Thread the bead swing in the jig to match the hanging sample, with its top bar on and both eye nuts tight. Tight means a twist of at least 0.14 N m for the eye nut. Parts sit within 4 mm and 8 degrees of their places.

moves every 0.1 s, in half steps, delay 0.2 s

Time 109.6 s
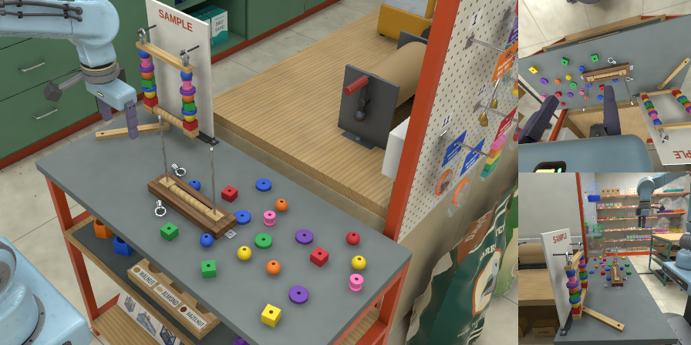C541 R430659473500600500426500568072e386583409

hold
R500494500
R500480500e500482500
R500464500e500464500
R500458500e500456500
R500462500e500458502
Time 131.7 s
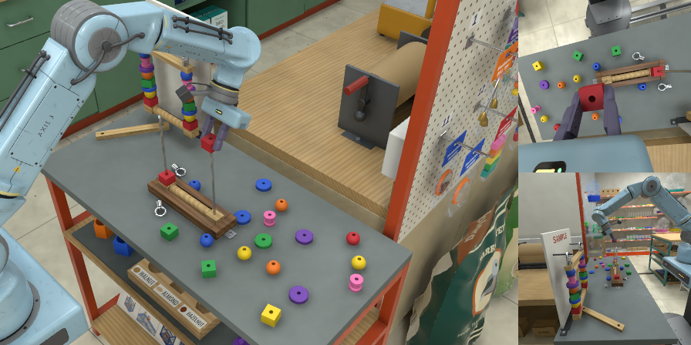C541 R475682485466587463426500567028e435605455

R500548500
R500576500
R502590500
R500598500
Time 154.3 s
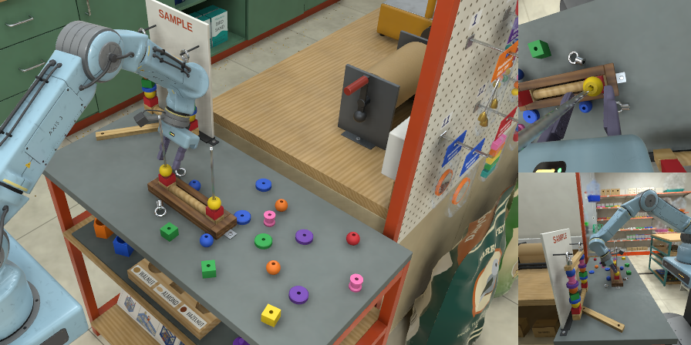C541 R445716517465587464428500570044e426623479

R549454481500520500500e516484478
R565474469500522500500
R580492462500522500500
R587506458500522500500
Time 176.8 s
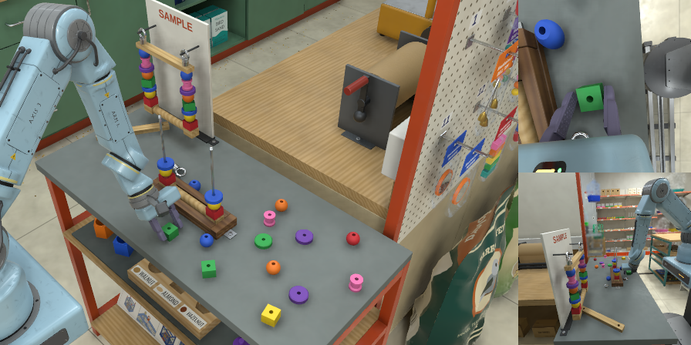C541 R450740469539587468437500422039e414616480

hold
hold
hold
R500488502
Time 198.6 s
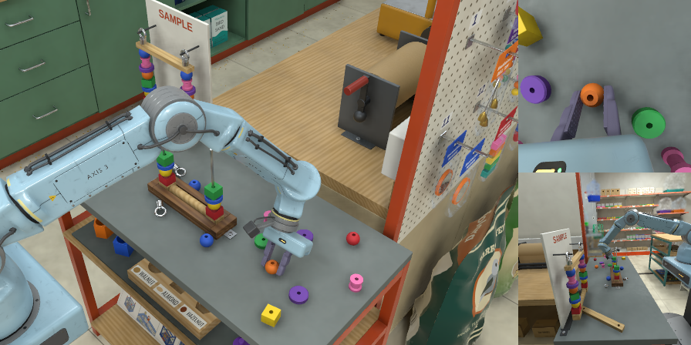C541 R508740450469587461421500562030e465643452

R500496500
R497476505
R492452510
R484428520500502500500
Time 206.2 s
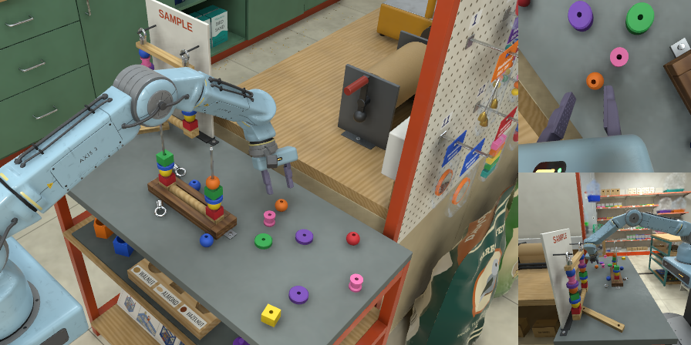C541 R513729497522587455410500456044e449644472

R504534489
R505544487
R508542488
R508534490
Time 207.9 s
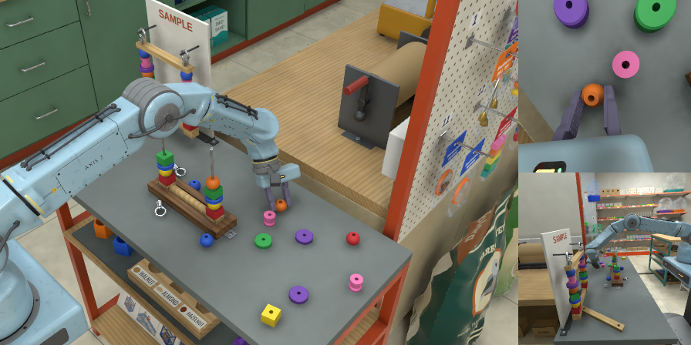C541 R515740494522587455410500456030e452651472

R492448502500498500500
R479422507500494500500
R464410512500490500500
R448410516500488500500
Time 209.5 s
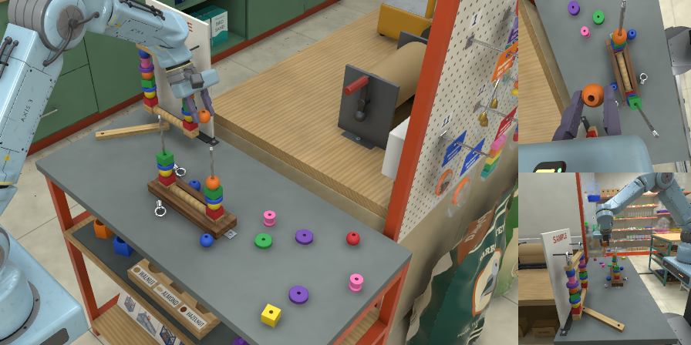C541 R465681509534587464427500432030e413599464

R427484522498490500500
R439502520500492500500
R450510515
R469510509500498500500
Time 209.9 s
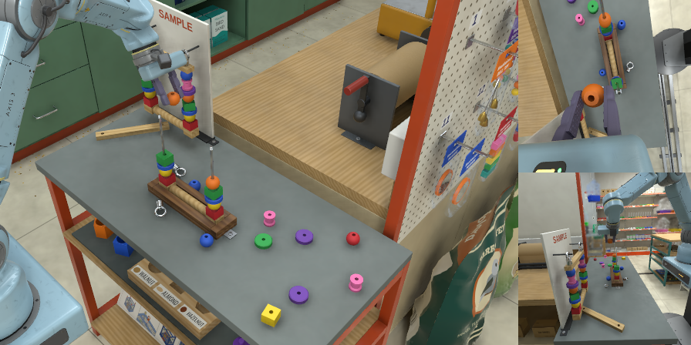C541 R450676514537587466432500427030e405595463

R485506505
hold
hold
hold
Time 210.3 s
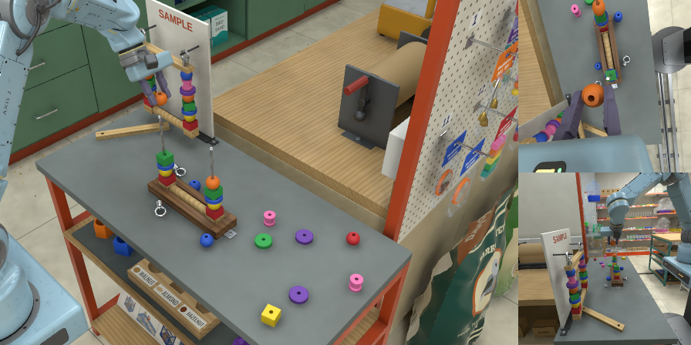C541 R445678515537587466433500426030e403596463

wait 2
R498502484
R497506470
R498506466
R499508476
R499510488
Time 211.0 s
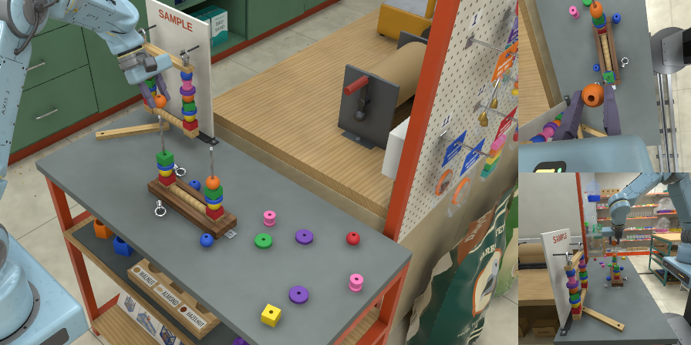C541 R445678511537587467433500426030e403593460

R501510496
R502512500
R500514500
hold
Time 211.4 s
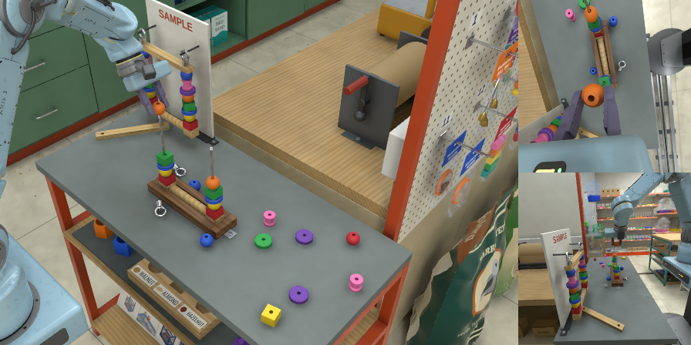C541 R445680508537587466433500426030e403593460

R500502500
hold
hold
R500526500
R500554500
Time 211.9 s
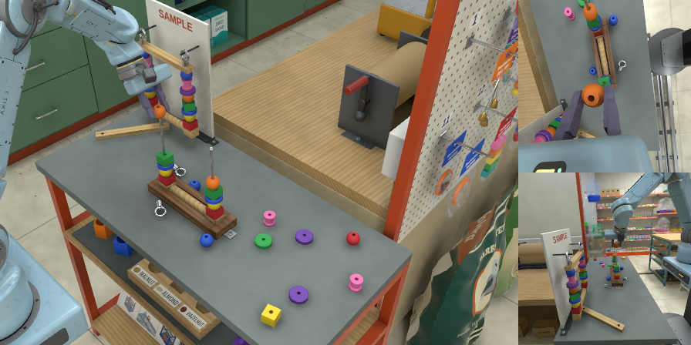C541 R445682508537587466433500426030e403593461

R500582500
R500594500
R500590500
R500574500
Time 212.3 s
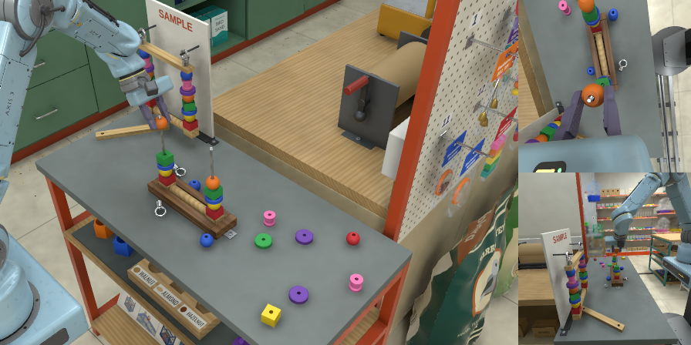C541 R445695508537586466433500426030e406600467

R500548500
R500526500500500500514
R500510500
hold
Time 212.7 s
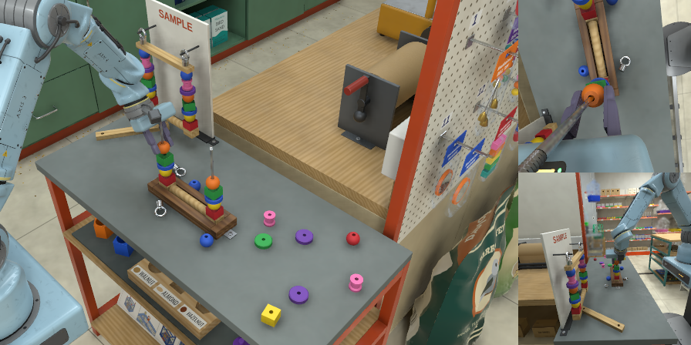C541 R445709508537586466433500426030e408605473

hold
hold
hold
R490478502
R482454504
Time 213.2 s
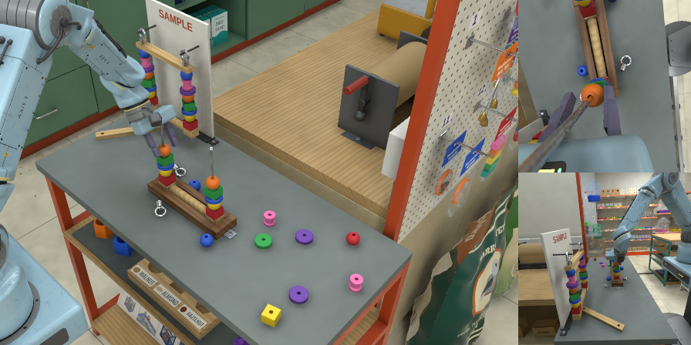C541 R445710508537586466433500426044e408606473

R482442504500506500500
R490444502500512502510
R512444489502520502500
R531444473502524502500
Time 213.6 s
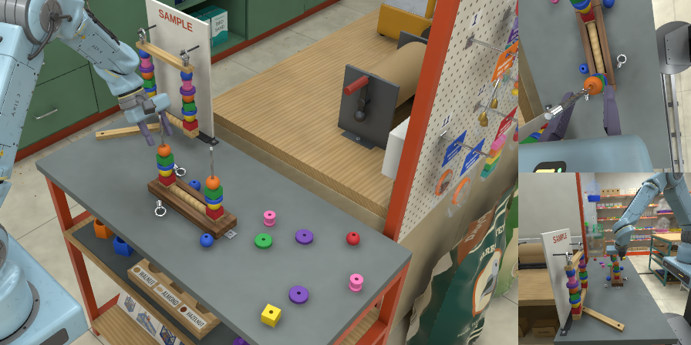C541 R442699509535587465430500429046e405600469

R547452465502526502500
R555466469503528503500
R572482474502532502500
R587498475500536502500
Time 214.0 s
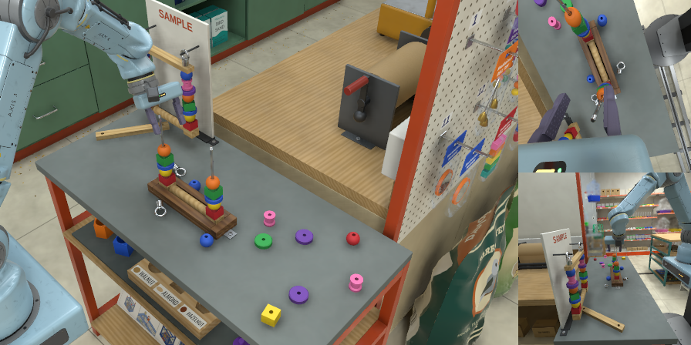C541 R451688503527588461417500444054e409596462

R593514475500534500500
R594522473500532500500
R593528469498530500500
R593532467498528498500
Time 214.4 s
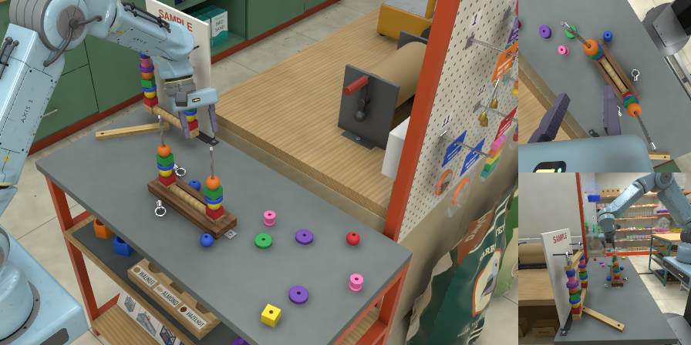C541 R470690497515588456406500467054e421603464

R587534466498526498500
R582534465498524498500
R582536465498516498500
R580538466
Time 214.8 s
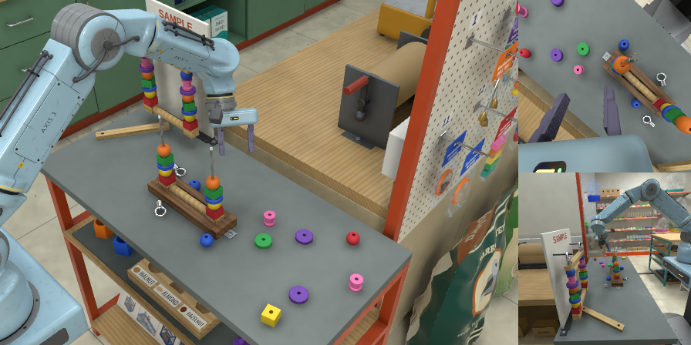C541 R489697490507587452401500487054e434614466

R583542467
R585546467500498500500
R582556465498498500500
R575564469
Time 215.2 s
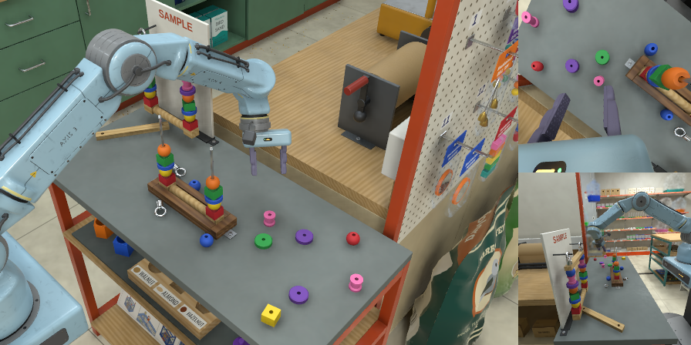C541 R508706483505587451401500489054e446626464

R562572474
R550576477
R533566482
R520552487
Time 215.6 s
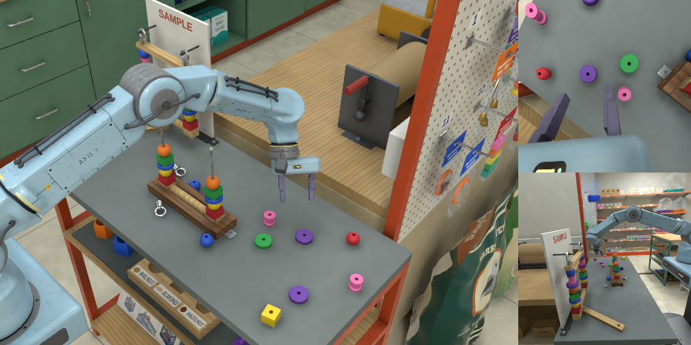C541 R522721477505587450401499489054e457642463

R508530492
R503514495
R500504498500498500500
hold
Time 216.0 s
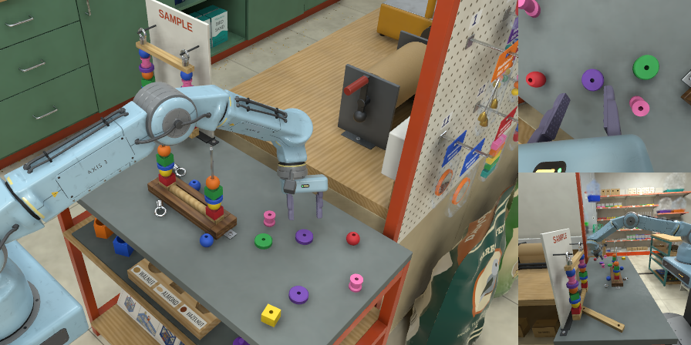C541 R524729475505587450401500489054e460647462

hold
hold
hold
R501516494
R501534487
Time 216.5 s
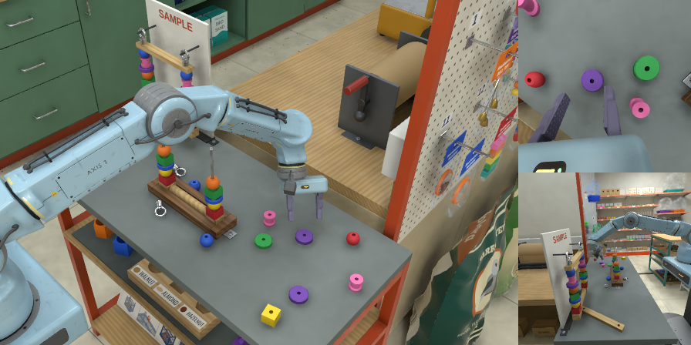C541 R524729475506587450401500488054e460647462

R501544485
R501542487
R504532489
R505520493
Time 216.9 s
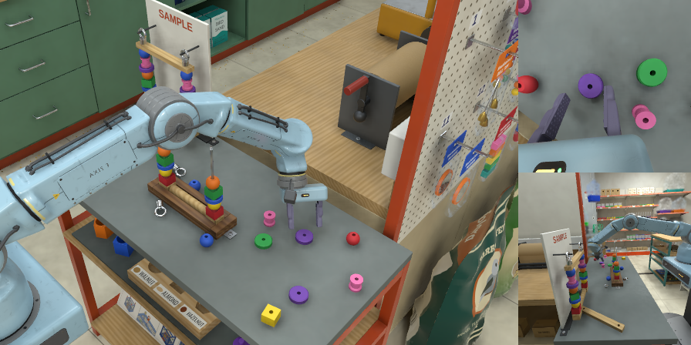C541 R525736472506587450401500488054e461651462

R503508497
hold
hold
hold
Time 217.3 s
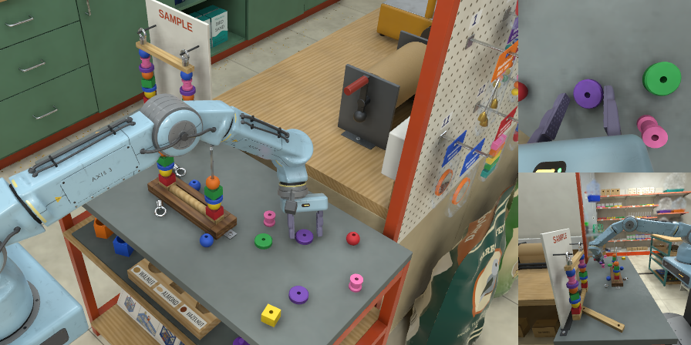C541 R525740471506587450401500488054e462653462

R500500500500500500460
R500500500500500500460
R500500500500500500460
R500500500500500500460
R500500500500500500490
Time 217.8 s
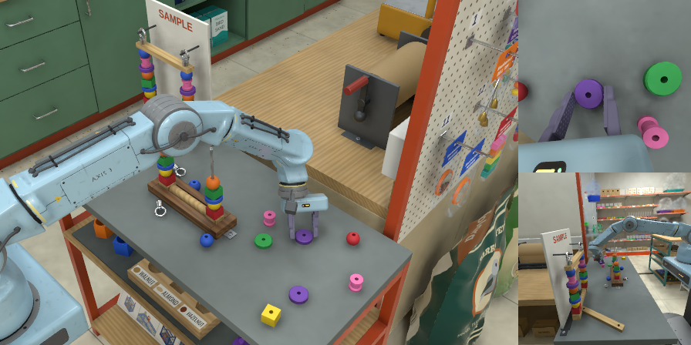C541 R525740471506587450401500488041e462653462

R500500500500500500490
R498488500500500500490
R494466501500502500500
R483442506500510500500
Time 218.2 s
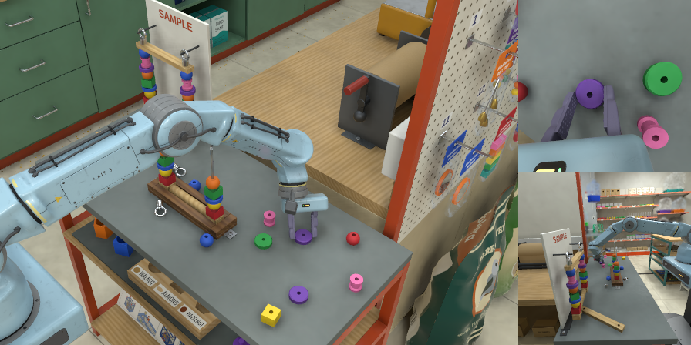C541 R525739471506587450401500488040e462652462

R469424509500522500500
R459414511500530500500
R452410515500534500500
R448408516500536500500
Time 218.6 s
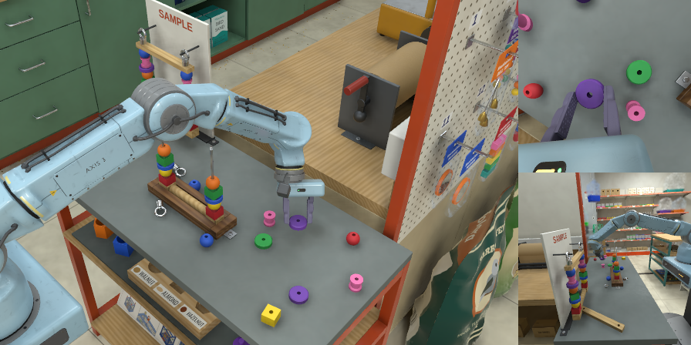C541 R519724473499587450400500502040e458641462

R444410517500538500500
R442410517500538502500
R441412519498536502500
R439414520498536502500
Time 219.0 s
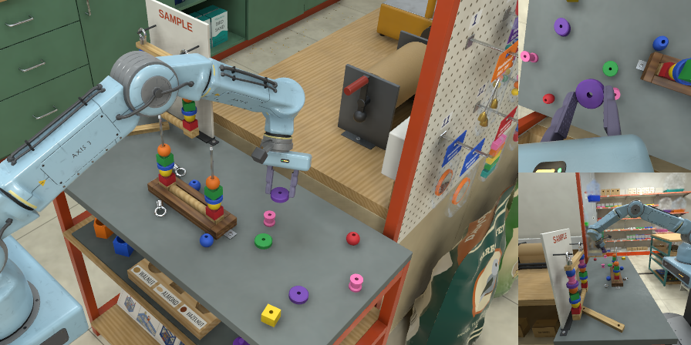C541 R507704476486587453404500529040e451628461

R435414521500538500500
R437420520500536500500
R437428520498534502500
R441444521498530502500
